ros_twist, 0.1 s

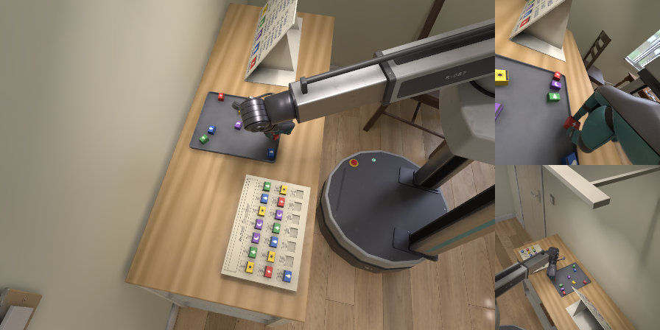R 582 204 49, 0 0 -100, -49 -87 0, 0, tips 15 33 121, 16 63 122, 7 32 73, -8 28 66, -17 30 57. Base. Camera 496 779 855, 14 -47 -87, -95 -31 1

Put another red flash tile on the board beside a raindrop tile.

twist: {linear: {x: -0.030, y: 0.075, z: 0.061}, angular: {x: 0.07, y: 0.04, z: 0.71}}
gripper: {position: 0.000}
thumb: {thumb_x: 0.000, thumb_y: 0.000, thumb_z: 0.000}
index: {index_x: 0.000, index_y: 0.000, index_z: 0.000}
middle: {middle_x: 0.000, middle_y: 0.000, middle_z: 0.000}
ring: {ring_x: 0.000, ring_y: 0.000, ring_z: 0.000}
little: {little_x: 0.000, little_y: 0.000, little_z: 0.000}
cmd_vel: {linear: {x: 0.000, y: 0.000}, angular: {z: 0.00}}
